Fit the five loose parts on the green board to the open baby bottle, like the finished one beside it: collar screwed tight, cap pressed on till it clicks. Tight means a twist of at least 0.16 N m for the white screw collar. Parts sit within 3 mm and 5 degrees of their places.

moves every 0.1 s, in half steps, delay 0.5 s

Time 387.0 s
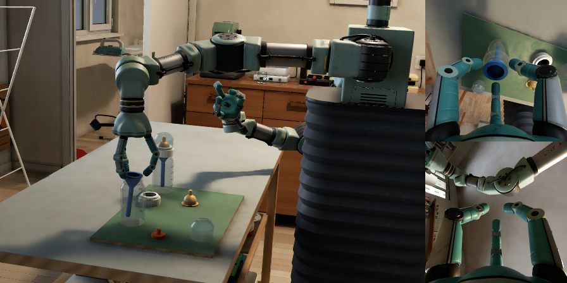C513 R510567678480447418545421541029t500477646i520511646m480512646e588614746 L454606596502600494443506582055t500535646i531482646m469482646e512533636

L524444478502486500500
L543436458504476502500e502446496
L558442444504466502500
L569462433504458502500
L572486429504456502500
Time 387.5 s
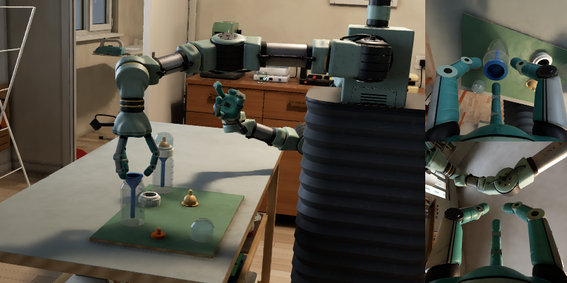C513 R510567678480447418545421541029t500477646i520511646m480512646e588614746 L454605596502600494443506582058t500537647i532481647m468482647e512532636

L565526434504460502500
L556566444504466502500
L542600460504474502500
L531616473502482502500
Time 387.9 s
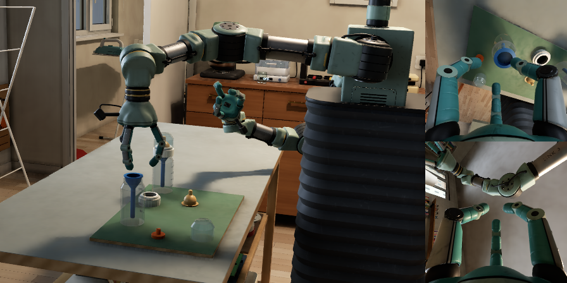C513 R510567678481446418545421541029t500477646i520511646m480512646e588614746 L462596588501600497430503571058t500537647i532481647m468482647e512523636

L520622484
L515618492500494500500
L511596495
L506570499
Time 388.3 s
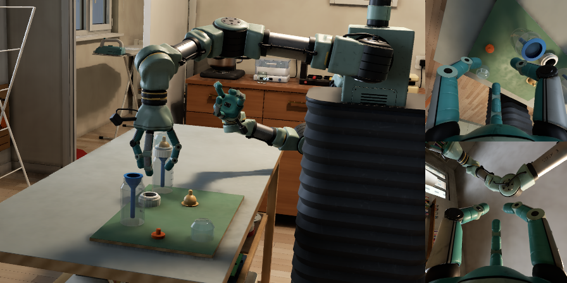C513 R510567678480447418545421541029t500477646i520511646m480512646e588614746 L471604578500600500417500555058t500537647i532481647m468482647e512527633

L504540500
hold
hold
hold
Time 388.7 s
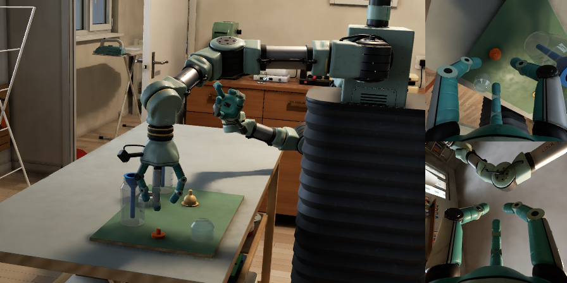C513 R510567678480447418545421541029t500477646i520511646m480512646e588614746 L473624576501600500414500551058t500537647i532481647m468482647e511540630

hold
L502510502t500490500i492505500m507504500
L500524502t500487500i489507500m510506500
L500530502t500487500i489507500m511506500
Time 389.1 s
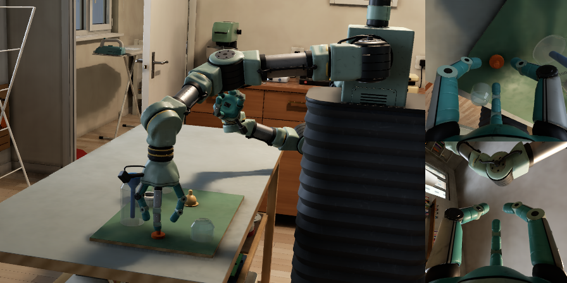C513 R510567678480447418545421541029t500477646i520511646m480512646e588614746 L473629576500600500414500551058t500537647i532481647m468482647e512544629

L502526502i489506500m511506500
L504516502t500494500i495503500m505503500
Li495503500m505503500
Lt500495498i496503498m503502498
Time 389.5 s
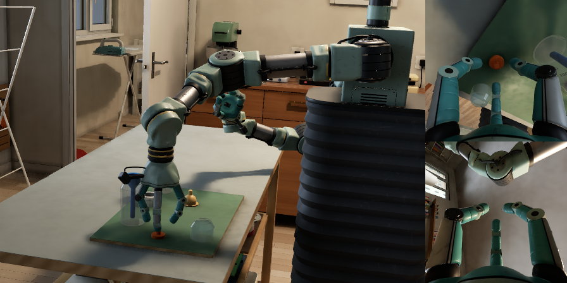C513 R510567678480447418545421541029t500477646i520511646m480512646e588614746 L473631576500600500414500551045t500529647i527484647m473484647e512546628

Lt500493497i491505496m508505496
Lt500499500i499500500m501501500
Li502499501
L502496500t500498501i499501501m500500502
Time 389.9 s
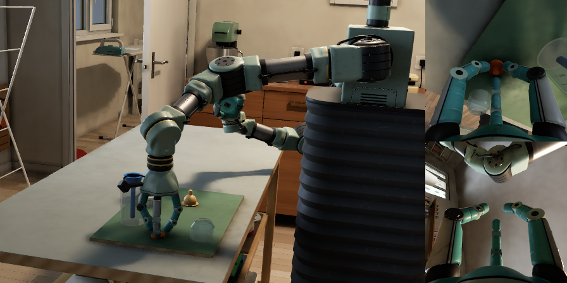C513 R510567678480447418545421541029t500477646i520511646m480512646e588614746 L473635576500600500414500551024t500520647i517490647m482490647e512548628

Li497502501m503501501
Lt500495500m504502500
Lt500496500i496502500m504502500
Lt500496500i495503500m504503500
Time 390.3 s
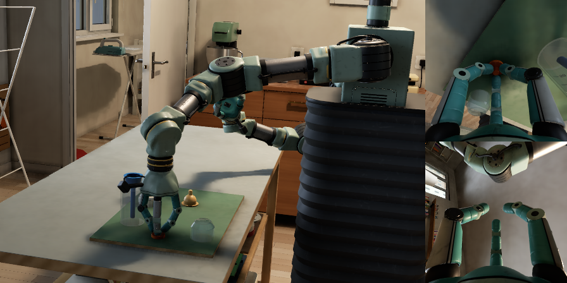C513 R510567678480447418545421541029t500477646i520511646m480512646e588614746 L473635576500600500414500551018t500517646i515491646m485491646e512548628

Lt500501500i497502500m504503500
Lt500497498i495503497m504503497
Lt500492495i490506493m510506493
Lt500486493i484508489m515508490
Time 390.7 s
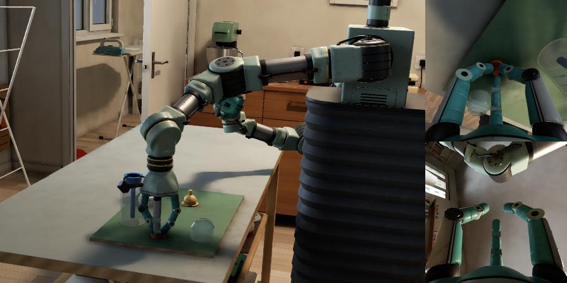C513 R510567678480447418545421541029t500477646i520511646m480512646e588614746 L473635576500600500414500551009t500512647i511494647m488493647e512548627

Lm516508490
L502478502i485508490m515508491
L502446502
L499408506i485509490
L495380512
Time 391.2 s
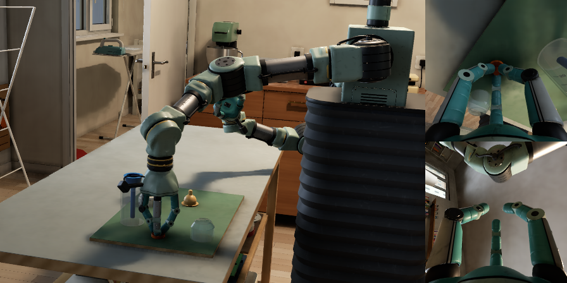C513 R510567678480447418545421541029t500477646i520511646m480512646e588614746 L473635576500600500414500551007t500512646i510495646m489495646e512548627

L488366521
L479362530
L467368543e504416521
L452384559e506426517
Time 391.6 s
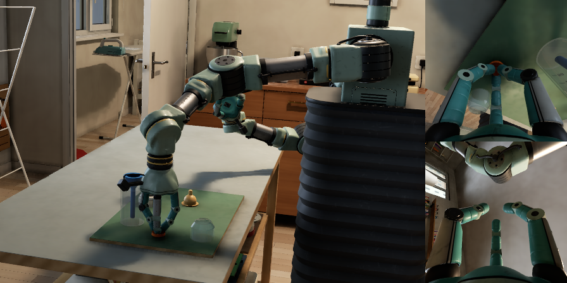C513 R510567678480447418545421541029t500477646i520511646m480512646e588614746 L473631576500600500414500551006t500511646i509495646m490494646e512544629

L436410574
L425444587
L433482580
L456522556
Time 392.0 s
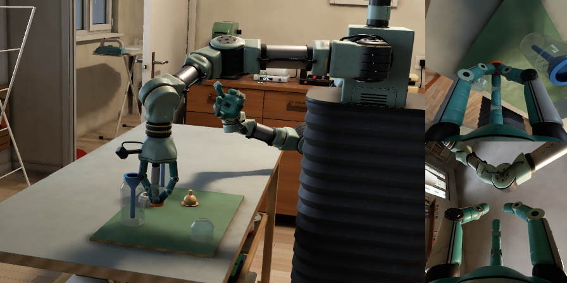C513 R510567678480447418545421541029t500477646i520511646m480512646e588614746 L469607580500600500414500551006t500511646i509495646m490494646e511530633

L479536528
L493528511
L500510504
L504502502500500502500
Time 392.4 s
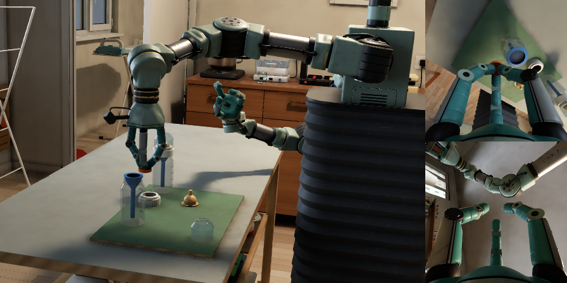C513 R510567678480447418545421541029t500477646i520511646m480512646e588615746 L459596591500600500414500551006t500511646i509495646m490494646e512523635

hold
hold
hold
hold
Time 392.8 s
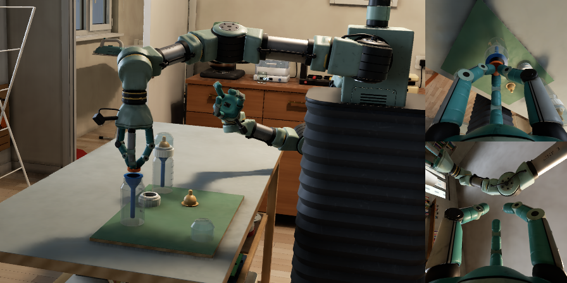C513 R510567678480447418545421541029t500477646i520511646m480512646e588615746 L455601596500600500414500551006t500511646i509495646m490494646e512527635

L502500500
L502504500498500498500
L502508500
L504510500
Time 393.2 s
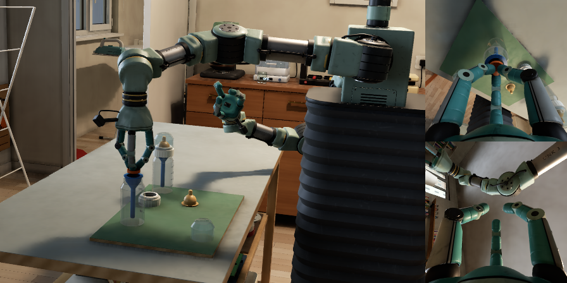C513 R510567678480447418545421541029t500477646i520511646m480512646e588615746 L455601596500600500414500551006t500511646i509495646m490494646e512527635

L504510500
L504510500
L504510500
L504510500
L504510502
